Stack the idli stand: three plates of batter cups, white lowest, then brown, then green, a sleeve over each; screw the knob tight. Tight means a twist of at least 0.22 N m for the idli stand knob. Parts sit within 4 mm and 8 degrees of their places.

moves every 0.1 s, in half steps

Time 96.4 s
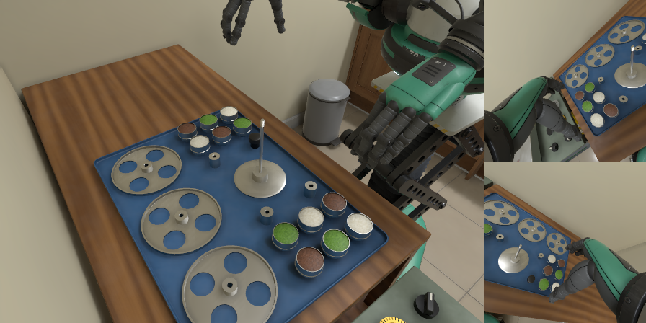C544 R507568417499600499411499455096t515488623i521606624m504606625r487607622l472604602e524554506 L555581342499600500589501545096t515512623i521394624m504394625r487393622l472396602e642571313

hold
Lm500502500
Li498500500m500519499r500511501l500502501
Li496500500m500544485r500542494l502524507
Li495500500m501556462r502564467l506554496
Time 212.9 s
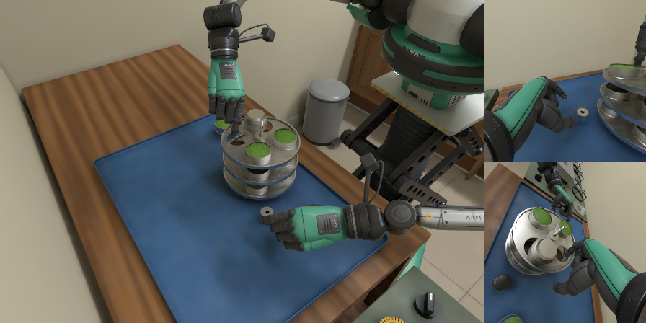C544 R492610396487599497520500402042t515508625i515587626m506543574r490540566l478539560e521559498 L516633343443568546582541541026t515482624i515425625m507457574r490460566l478461560e643589317

R484476560500504497500e509494545
R477492584501508493500
R476524591501510490500
R482558585503512489500
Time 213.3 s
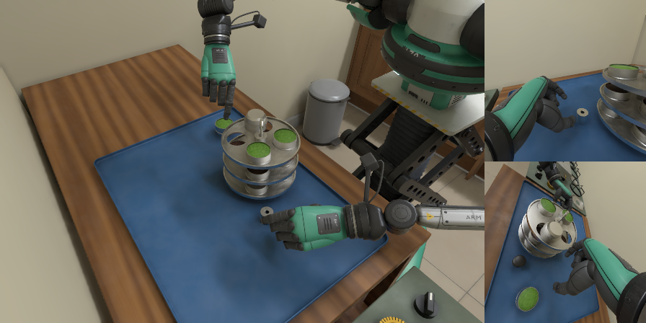C544 R487611414492600498514499401042t515508625i515587626m506543574r490540566l478539560e524561510 L516633343443568546582541541026t515482624i515425625m507457574r490460566l478461560e643589317

R487576574503512489500
R491580564503512489500e515524537
R495568548503510491500
R496550535501506496500
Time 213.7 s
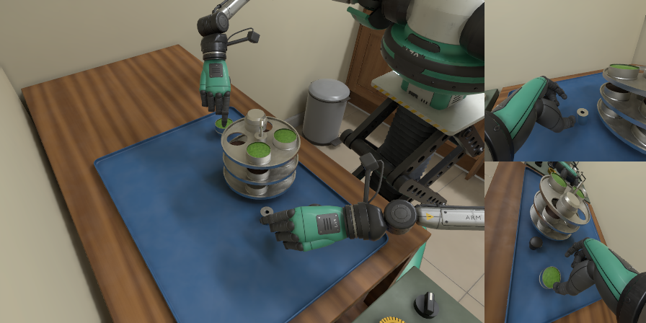C544 R486626427499600500506500400042t515508625i515587626m506543574r490540566l478539560e527566519 L516633343443568546582541541026t515482624i515425625m507457574r490460566l478461560e643589317

R498532523500504497500
R499518513
R500510506
R500504503
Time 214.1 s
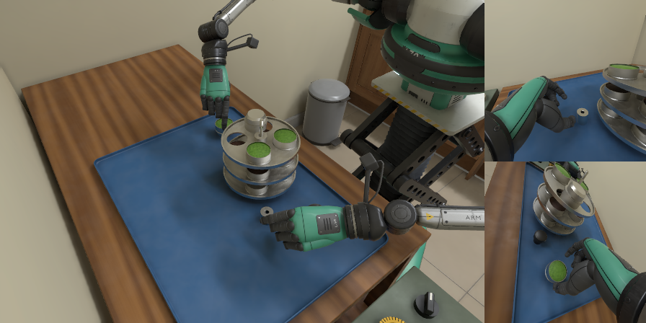C544 R486630429500600500505500400042t515508625i515587626m506543574r490540566l478539560e528568521 L516633343443568546582541541026t515482624i515425625m507457574r490460566l478461560e643589317

hold
hold
hold
R500514500
R499526501t500501500i500498500
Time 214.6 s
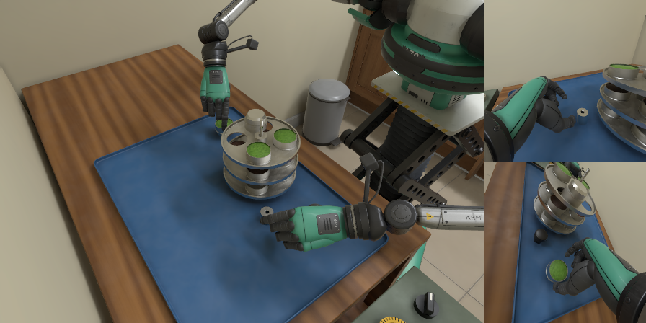C544 R486632429500600500505500400042t515508625i515587626m506543574r490540566l478539560e528569521 L516633343443568546582541541026t515482624i515425625m507457574r490460566l478461560e643589317

R500532503i500499500
R501526501t501507500i501493500m500500499r500500499l501500499
R501516501t500503500i500497500m499500500r499500500l501500500
Rt500505500i500494500m500500499r500500499l500500499
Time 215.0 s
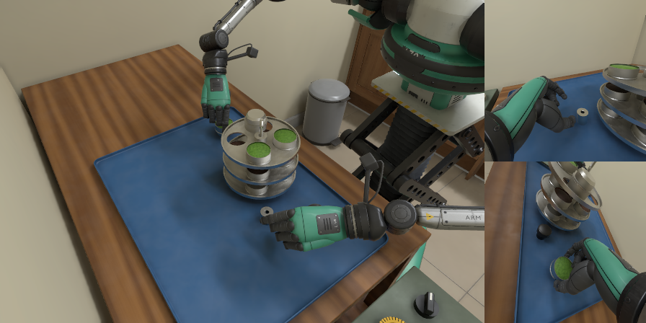C544 R486637430500600500505500400035t515512625i515582626m506543574r490540566l479539559e528571520 L516633343443568546582540541026t515482624i515425625m507457574r490460566l478461560e643589317

Rt500499500i500501500m500500501r500500501l500500501
Rt500501500i500498500
Rt500505500i500493500
Rt500511500i500488500
Rt500511500i500492500l500500499
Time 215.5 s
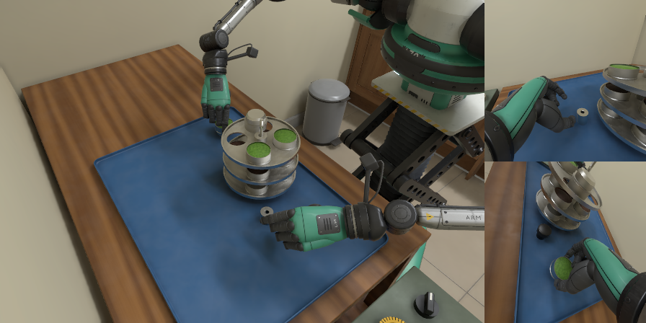C544 R486637430500600500505500400031t515514625i515578626m506543575r490540566l479539560e528571520 L516633343443568546582541541026t515482624i515425625m507457574r490460566l478461560e643589317

Rt501505499i501495499m500500499r500500499
Rt501511498i501488498m500500497r500500497l500500497
R500498497t501516497i502482496l501500497
R501484490t501517497m500500497r500500497
R504464482t501519497i502481496m500500497r500500497l501501497
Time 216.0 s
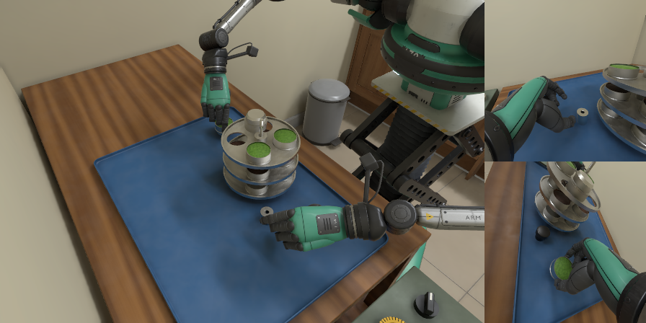C544 R486635428500600500505500400030t515515624i515576625m506544571r490540563l479539557e528570520 L515633343443568546582540541026t515482624i515425625m507457574r490460566l478461560e643589317

R508440469500502500500m500500497r500500497e493474487
R509422459m500500497r500500497l500500498e488466478
R510410452501504499500m500500497r500500497l500500498e490466476
R510408449e488466469
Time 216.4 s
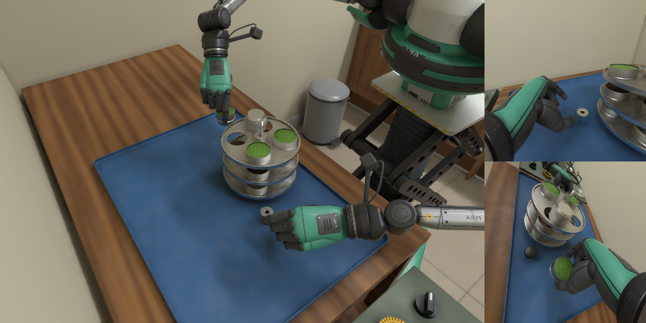C544 R488618419500600500503500400030t515515625i515576625m506544567r490540560l479540554e526564516 L516633343443568546582541541026t515482624i515425625m507457574r490460566l478461560e643589317

R512408445500504500500m500500497r500501497l500501498e490466468
R512412442e489466462
R514426433500504500500m500500497l500501498e486468448
R517446422500504500500e488472441
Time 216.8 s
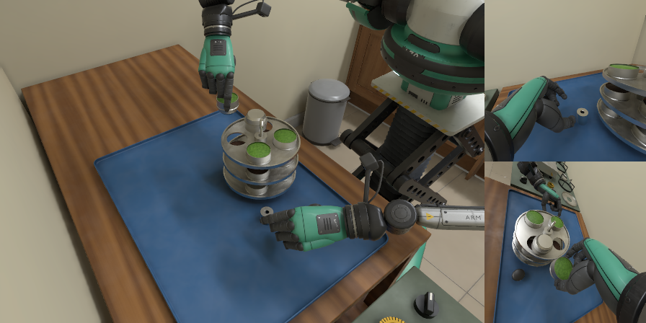C544 R490601406501600500500500400030t515515625i515576625m506544564r490541557l478541552e523557507 L516633343443568546582541541026t515482624i515425625m507457574r490460566l478461560e643589317

R520474413499504501500m500501498r499501499l500501499e487478432
R521498415
R520516433500502500500
R515518456r500502499
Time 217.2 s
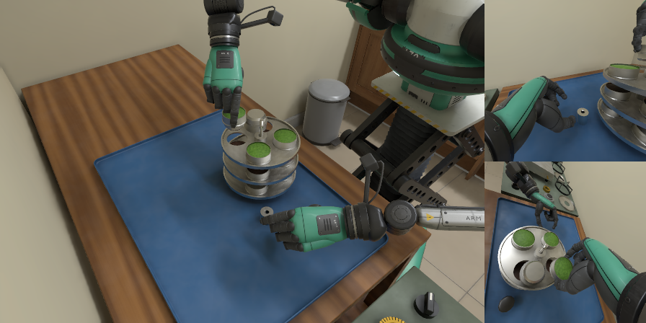C544 R494600391500600500498500400030t515515625i515576625m506545563r490541557l478542551e521554493 L516633343443568546582540541026t515482624i515425625m507457574r490460566l478461560e643589317

R509514476
R507508487
R504504493
R501502496
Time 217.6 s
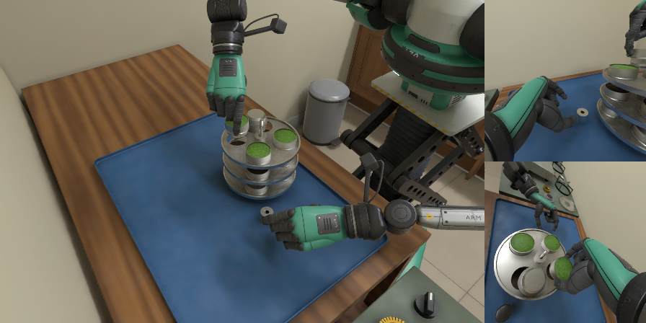C544 R496603387500600500498500400030t515515625i515576625m506545563r490543556l478542551e520555490 L516633343443568546582541541026t515482624i515425625m507457574r490460566l478461560e643589317

R501500499
hold
hold
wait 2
R500512500
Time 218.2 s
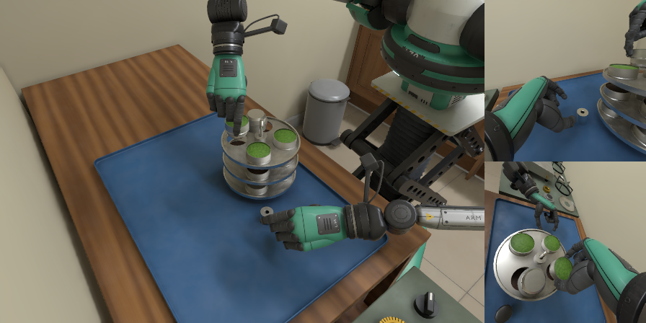C544 R496603386500600500498500400030t515515625i515576625m506545563r490543556l478542551e520555490 L516633343443568546582541541026t515482624i515425625m507457574r490460566l478461560e643589317

R500526500
R500530500
R500526500
R501518501
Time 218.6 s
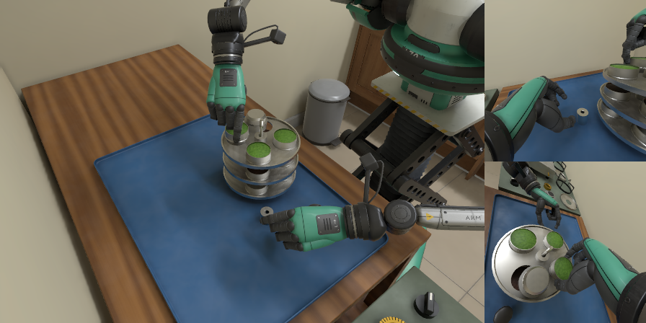C544 R496609386500600500498500400030t515515625i515576625m506545563r490543556l478542551e520558490 L515633343443568546582540541026t515482624i515425625m507457574r490460566l478461560e643589317

R501508501t501515498i501486498
Rt500505500i500495500
R500500500t500499500i500501500
Ri500501500
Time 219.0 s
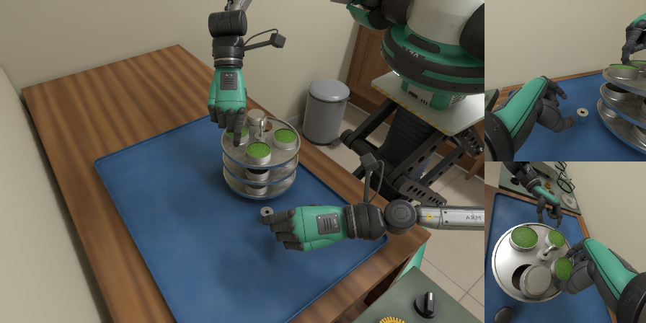C544 R496610386500600500498500400032t515514625i515578626m506545563r490543556l478542551e520558490 L516633343443568546582541541026t515482624i515425625m507457574r490460566l478461560e643589317

Rt500498500i500502500
Rt500498500i500502500
Rt500494500i500506500m500500502r500499501l500499501
Ri500506500m500499506r500499502l500500503
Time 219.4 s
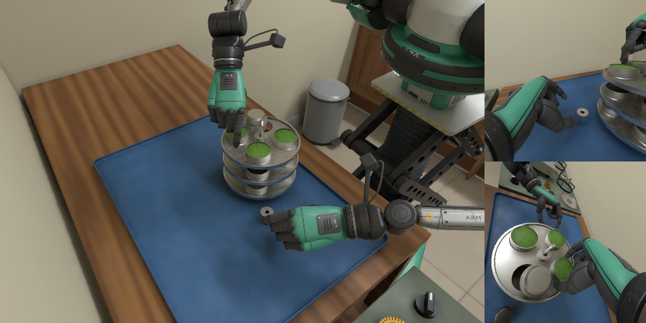C544 R496610386500600500498500400035t515512625i515580626m506545563r490543556l478542551e520558490 L516633343443568546582541541026t515482624i515425625m507457574r490460566l478461560e643589317

Rt500497500r500498506l501498505
Rm500500506r500499504l500499503
R501496501m500500506r500497504l501498505
R503482506r500498503e503484506
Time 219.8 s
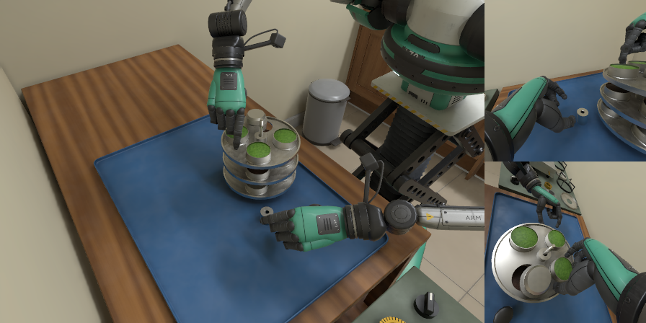C544 R496610386500600500498500400041t515508625i515585626m506544571r490541561l478540556e520558490 L516633343443568546582540541026t515482624i515425625m507457574r490460566l478461560e643589317

R506466511500504500500r500499503l501499503
R509460514500518506500r500500502l500500502
R512468514502534510500m500500501r500500502
R509474511503542514500r500500502
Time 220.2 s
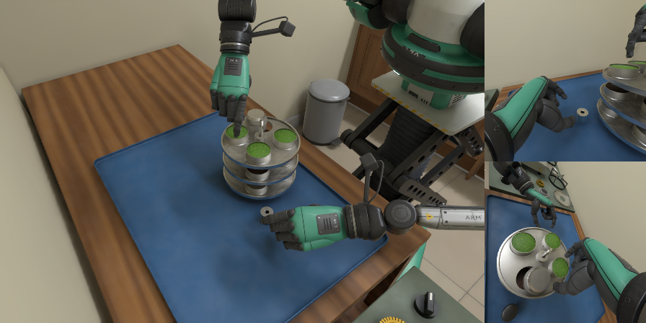C544 R497603389497600501485500401041t515508625i515585626m506544574r490539564l478539559e522551494 L516633343443568546582541541026t515482624i515425625m507457574r490460566l478461560e643589317

R509482508503544514500r500501501
R510488507504544513500r500501501
R510490507506540511500e512458487
R509492506506538511500e512460479
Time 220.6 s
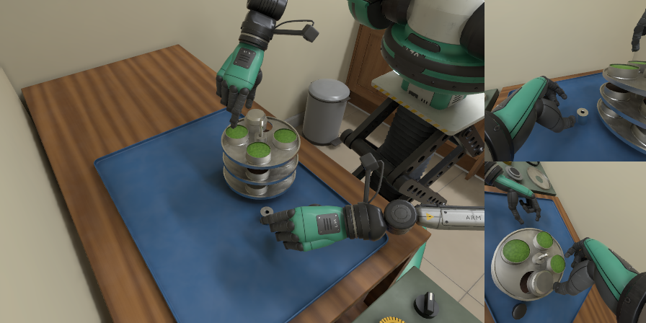C544 R499600391488599506455500411041t515508625i515585626m506544574r490540566l478539560e524542494 L516633343443568546582541541026t515482624i515425625m507457574r490460566l478461560e643589317

R509494506507536510500
R509496506506536508500
R509498506506538508500
R511500505509540508500
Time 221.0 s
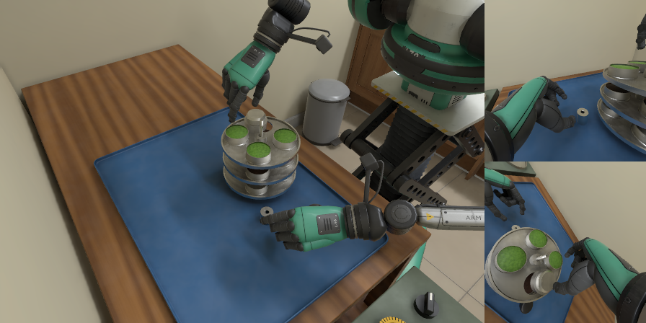C544 R500599393484598514432500427041t515508625i515585626m506544574r490540566l478539560e526536488 L516633343443568546582541541026t515482624i515425625m507457574r490460566l478461560e643589317

R511500505511540508500e513474449
R511502505511542508500e516476443
R511502505513546510500e516484437
R511506505514548508500e516492432
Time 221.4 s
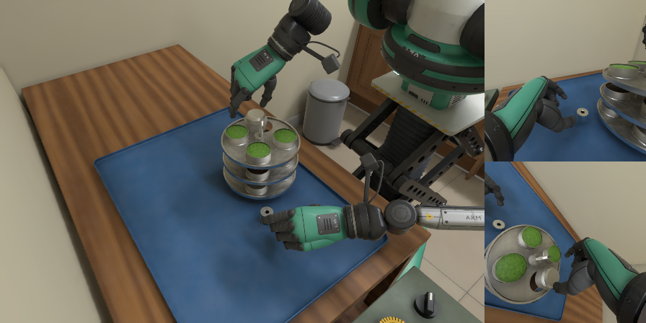C544 R503600394485595527412500452041t515508625i515585626m506544574r490540566l478539560e529532476 L516633343443568546582540541026t515482624i515425625m507457574r490460566l478461560e643589317

R511506505514548505500e518496429
R513510507516548504500
R511512508516544504500
R509508506511536503500
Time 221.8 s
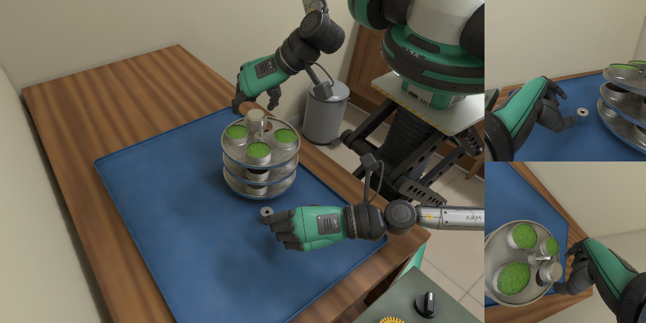C544 R506602396494591541401500486041t515508625i515585626m506544574r490540566l478539560e532533462 L516633343443568546582540541026t515482624i515425625m507457574r490460566l478461560e643589317

R507506504507526501500
R504504504506514500500
R503502503503508500500
R501502501
